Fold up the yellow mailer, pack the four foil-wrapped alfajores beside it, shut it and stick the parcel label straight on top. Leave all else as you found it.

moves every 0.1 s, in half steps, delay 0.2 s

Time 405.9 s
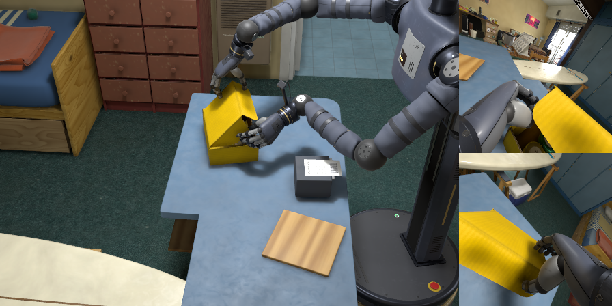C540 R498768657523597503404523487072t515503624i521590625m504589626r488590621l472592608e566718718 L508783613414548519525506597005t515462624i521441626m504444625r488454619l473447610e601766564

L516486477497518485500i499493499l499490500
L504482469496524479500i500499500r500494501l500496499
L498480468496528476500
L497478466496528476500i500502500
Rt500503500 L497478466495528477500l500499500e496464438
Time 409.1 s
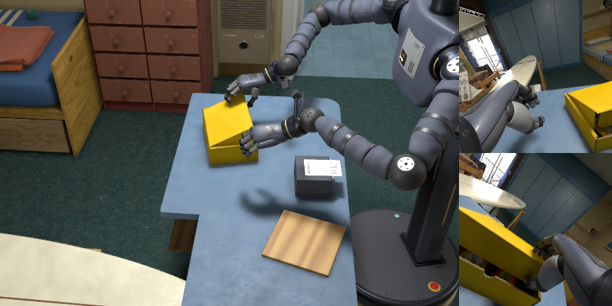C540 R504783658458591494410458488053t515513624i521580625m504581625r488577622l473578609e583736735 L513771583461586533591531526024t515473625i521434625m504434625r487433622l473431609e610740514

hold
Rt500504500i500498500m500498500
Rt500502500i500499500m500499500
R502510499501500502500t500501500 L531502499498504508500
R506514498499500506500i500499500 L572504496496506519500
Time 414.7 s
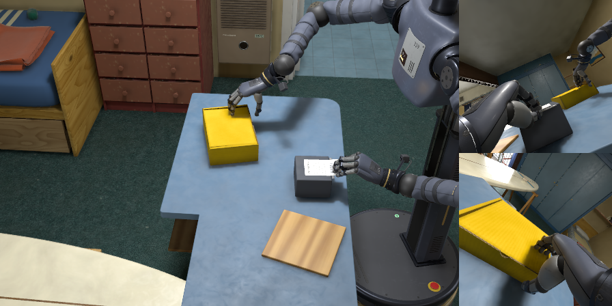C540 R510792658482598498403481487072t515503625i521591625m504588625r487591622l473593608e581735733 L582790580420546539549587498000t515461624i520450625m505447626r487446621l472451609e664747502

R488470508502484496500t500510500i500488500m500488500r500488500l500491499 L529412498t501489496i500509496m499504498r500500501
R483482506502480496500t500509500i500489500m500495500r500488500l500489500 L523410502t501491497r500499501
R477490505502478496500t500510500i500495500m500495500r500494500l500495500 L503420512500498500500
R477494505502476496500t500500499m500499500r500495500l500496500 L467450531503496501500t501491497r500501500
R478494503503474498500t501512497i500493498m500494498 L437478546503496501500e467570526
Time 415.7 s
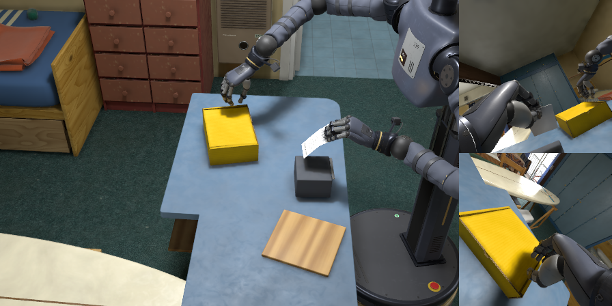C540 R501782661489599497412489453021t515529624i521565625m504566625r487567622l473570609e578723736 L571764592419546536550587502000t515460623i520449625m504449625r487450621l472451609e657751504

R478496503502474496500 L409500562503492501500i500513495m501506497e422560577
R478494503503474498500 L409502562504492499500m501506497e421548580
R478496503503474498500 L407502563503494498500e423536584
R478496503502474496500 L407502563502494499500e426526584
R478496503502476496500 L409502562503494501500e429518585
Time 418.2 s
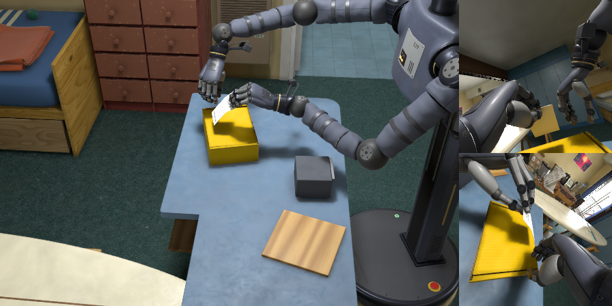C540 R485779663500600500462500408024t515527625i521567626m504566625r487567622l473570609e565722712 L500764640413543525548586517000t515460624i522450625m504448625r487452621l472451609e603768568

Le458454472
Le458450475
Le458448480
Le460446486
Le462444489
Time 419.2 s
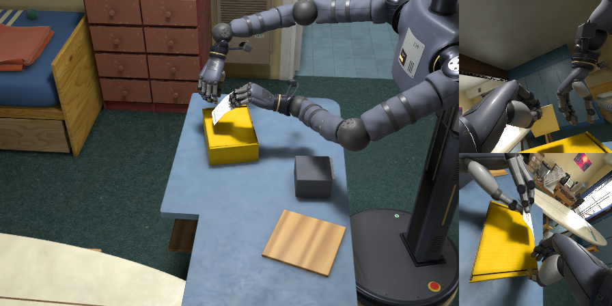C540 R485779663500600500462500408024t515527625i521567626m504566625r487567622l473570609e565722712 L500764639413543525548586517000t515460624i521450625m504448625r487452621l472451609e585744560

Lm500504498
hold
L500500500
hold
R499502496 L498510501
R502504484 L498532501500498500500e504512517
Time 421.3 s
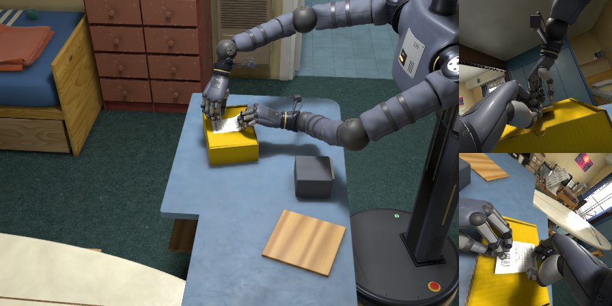C540 R489786643500600500462500408024t515527625i521567626m504566625r487567622l473570609e563726704 L507787640418552524556580520000t515461624i521451625m504448626r488450622l472451609e587748566

R502526499
R503528501 Lt502482494r501506497
Lt502482493r501506497
Rm500501500
hold
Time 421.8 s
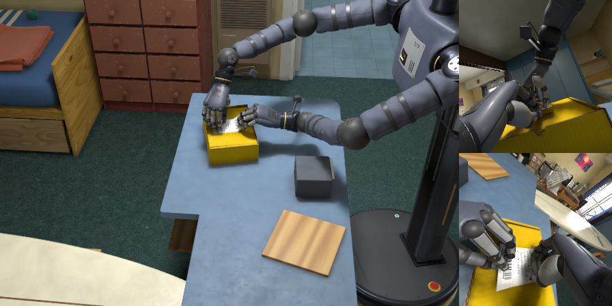C540 R489789638500600499461499408025t515526624i521567625m504566625r487567622l473570609e563727700 L507787641418552524557580519000t514462624i519452625m504449625r487449622l472451609e587748566

hold
L499496498t501490497i501507498m500503499r501504498
Rm499501501 L499494498t500499500i500501500m500501500r500501500
L496494498t500501500i500499500m500499500r500499500l500498500
L496494498t500502500i499497500m500497500r500497500l500497500
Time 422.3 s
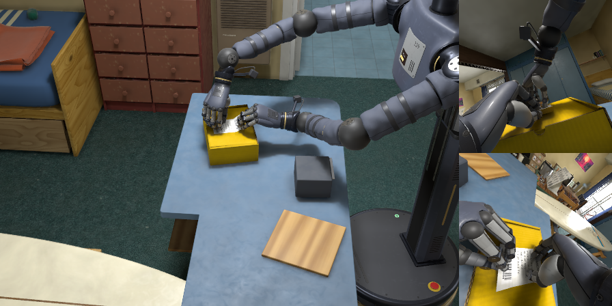C540 R489789638500600500461500408025t515526624i521566625m504566625r487567622l473570609e563727700 L507787641418552524557580519000t514461624i519451625m504449626r487449622l472451609e587748566

Rt500502500i500501500m500502501 L496494498t500503499i499493501m500495499r500495500l500496500
L494494499t500505499i499488501m500490500r500490500l500490500
L493494497t501509499i500484501m500489500r500489500l500486500
Ri500502500 L496494498t501508499i502490499l500489500
Rt500503500 L504496499t501506499i502493499l500493500
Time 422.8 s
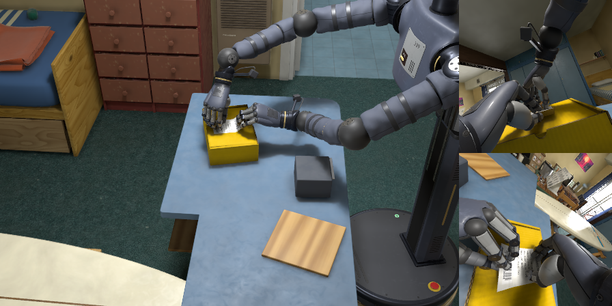C540 R489789638500600500461500408025t515526624i521566625m504566625r487567622l473570609e563727700 L507786640418552524557580519007t514468625i518448626m503444625r487444622l472446609e586748566

L514496503i502497500l500497500
L521498503t501500499e498498494
Rm500503501 L527496504t501498499
L530494506t501497499
Rt499504499i500500501 L533494507
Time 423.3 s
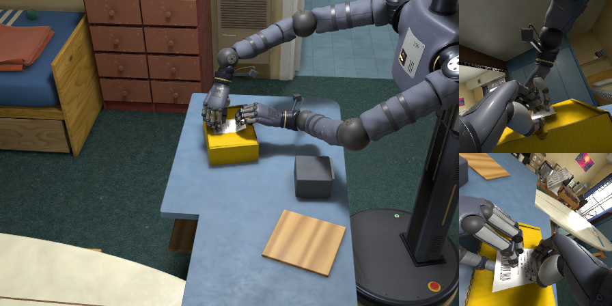C540 R489789638500600500461500408026t515526625i521567625m504566625r487567622l473570609e563727700 L507786640418552523556580519026t514477624i521436625m503436626r487435622l472434609e586748565

L529494508t502497500
Rt498504499i500499501 Lt500496501
R501528502502498499500
hold
hold
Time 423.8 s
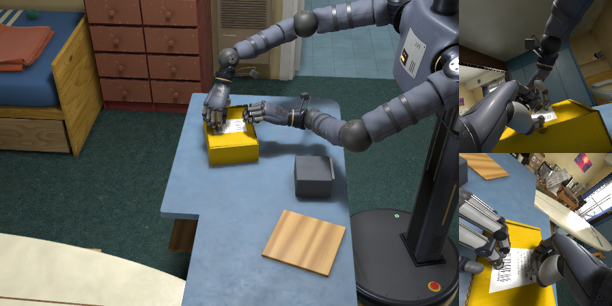C540 R489789638499600499461499408024t515528624i520566625m504567625r487567622l473570609e563728700 L513785641418552524556580519022t516473624i521436625m503436626r487435622l472433609e587748564

Rm500502501
Rt500502500i500502500 L492504498
Rt500501500
Ri501502500
Ri501502501m500502502
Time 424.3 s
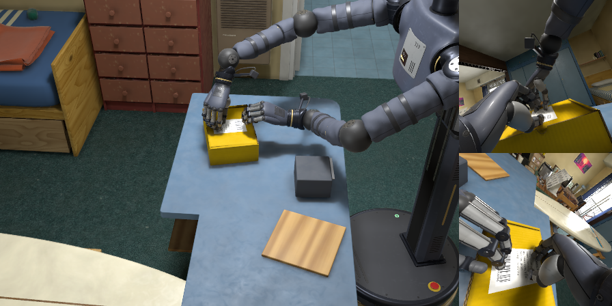C540 R489789638499600499461498408023t515528624i521566625m504567625r487567622l473570609e563728700 L512785641418552524557580519020t515471624i521436625m503436626r487435622l472433609e587748564

hold
Rt500500501
R503518505t500500501 L503500501t500507500i500493500m501493500r500493499l500493500
R506498506i500503501 L519496497t500516500i500484500m501485500r500489500l500487500
R518484505t500498500 L532490486t500523500i500477500m500482500r500482500l498478500
R537480505i500500499 L536480472t500519500i500482500m500482500r500485501l500482499e502488458
R557484506i500499499m500498499 L537472454r500486500e502480444
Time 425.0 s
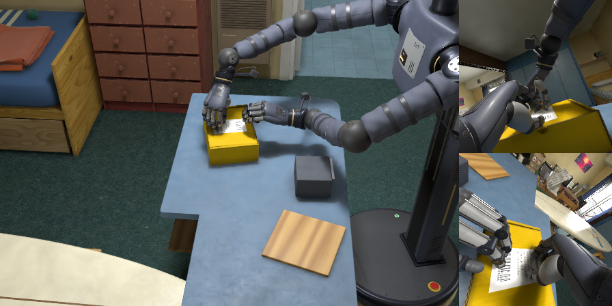C540 R489789638499600500462499408025t515528625i521568626m504569626r487567622l473570609e563727701 L514785641418552524557580519033t515477625i521429626m504429626r487430622l472427609e587748562

R566494510 L535470437l502497499e507478431
R555504507i500499500m500498498 L529472427i500499500r500495499e514476422
R528516503m500499499 L521470422e516472423
R507526500 L515468421e519468423
R500528500 L514466422e523464425
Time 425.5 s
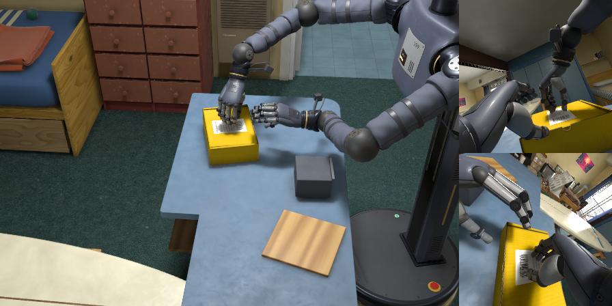C540 R503786640499600500462500408025t515527624i521567625m504567626r487567622l473570609e567725716 L524778627418552524557580519069t515496625i521411626m504411626r487411622l473409608e589743546

R500522500 L512474437e523472440
L506486470e512486471
Ri500502500
hold
Rt501501500 L496504501
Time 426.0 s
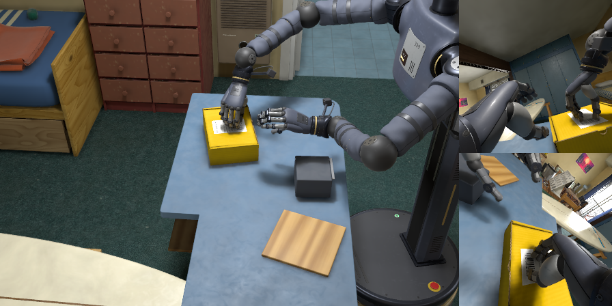C540 R504790640499600500462499408024t514526624i521566625m504566625r487567622l473570609e567727716 L528770610418552524557580519070t515496625i521411626m504411626r487410622l473409608e594736529

Ri500502501m500501501
hold
Rt501501500 L499502498
Rt502501500
hold
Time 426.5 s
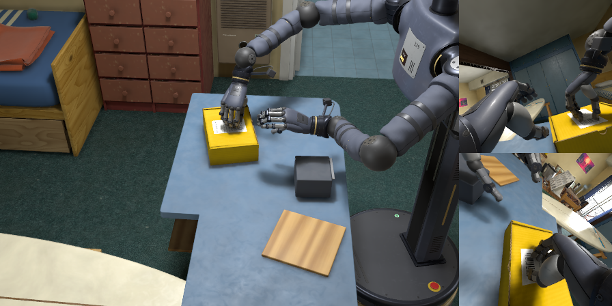C540 R504790640499600500462500408024t514526624i521566625m504566625r487567622l473570609e567727716 L528770610418552524557580519070t515496625i521411626m504411626r487410622l473409608e594736529

Ri500503501m500502501
hold
R501514502t502497500i500507501m500506501r500504500l500503500
R499492503t502487500i499517500m500516501r500512500l500510500 L498496487
R497464507t502476500i499529499m500525500r500520500l500519500 L500490471
R492444524t499480500m500523499r500517500l499518499 L502486463
R489444553t499488500i500509499m500510499r500512499e508468531 L504484462e515480469
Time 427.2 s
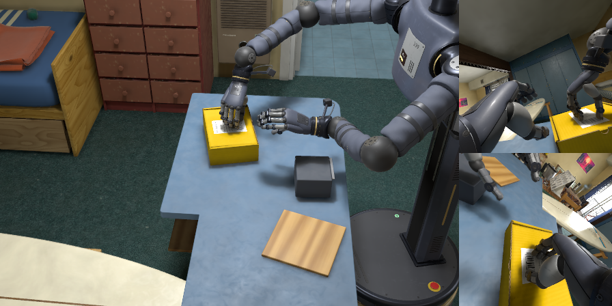C540 R504788641500600500462500408041t516520624i521576626m504576626r487575622l473576609e568727716 L528770608418552524557580519070t515496625i521411626m504411626r487410622l473409608e595736528

R485452579t498497500i501499501m500501500e513472539 L503486465e515478471
R480458594t499500500i501496501m500497500e517480541 L503488467e517482472
R480462597l501499500e521484539 L501486466e519482471
R480460597e517484534 L502486463e521482470
R481460596e516484528 L504486462e522482471
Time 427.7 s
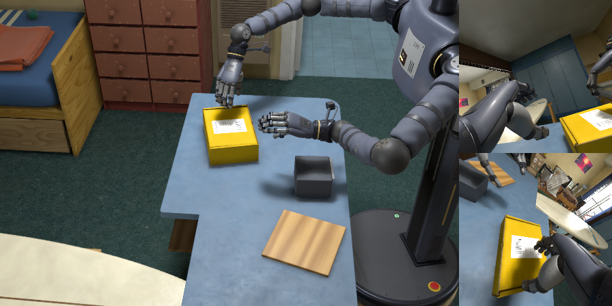C540 R499775659500600500462500408071t515504625i521590626m504590625r487590621l472591608e570720725 L528766598418552524557580519070t515496625i521411626m504411626r487410622l473409608e599731520

R482462593l500499501e513486523 L503486465e521484474
R487476561 L502492477
R495492522l500500501
Rl500501500
hold
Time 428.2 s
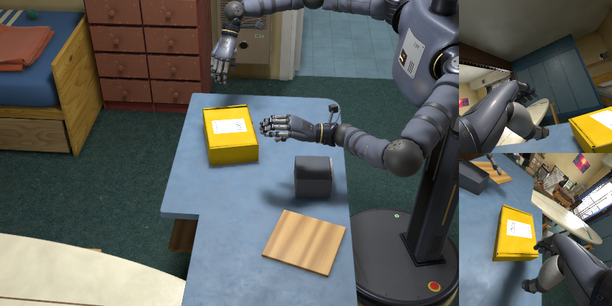C540 R495766680500600500462500408070t515504625i521589626m504589625r487590621l473590609e574716733 L529763590418552524557580519070t515496625i521411626m504411626r487410622l473409608e605726513

hold
hold
Rl500501500 L501498502
R502500499 L502498503
hold
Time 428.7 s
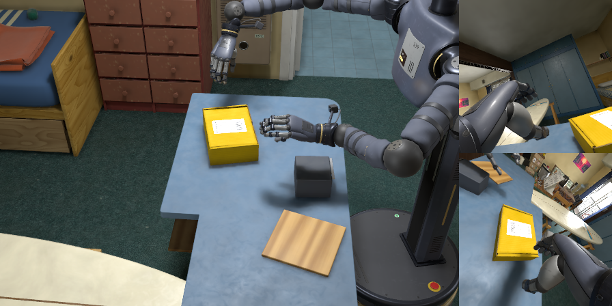C540 R495766680500600500462500408070t515504625i521589626m504589625r487590621l473591609e574716733 L529763590418552524557580519070t515496625i521411626m504411626r487410622l473409608e605726513

hold
hold
hold
hold
hold
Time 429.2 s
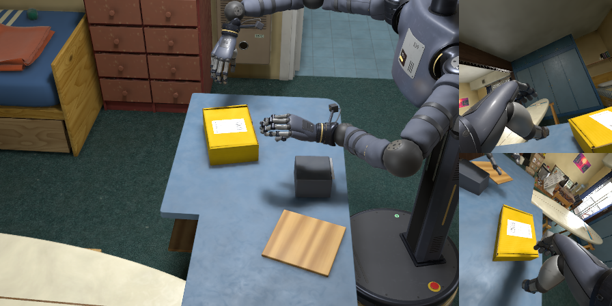C540 R495766680500600500462500408070t515504625i521589626m504589625r487590621l473591609e574716733 L529763590418552524557580519070t515496625i521411626m504411626r487410622l473409608e605726513

hold
hold
hold
hold
hold
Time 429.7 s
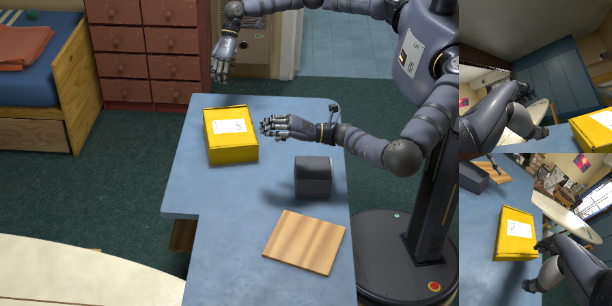C540 R495766680500600500462500408070t515504625i521589626m504589625r487590621l473591609e574716733 L529763590418552524557580519070t515496625i521411626m504411626r487410622l473409608e605726513

done
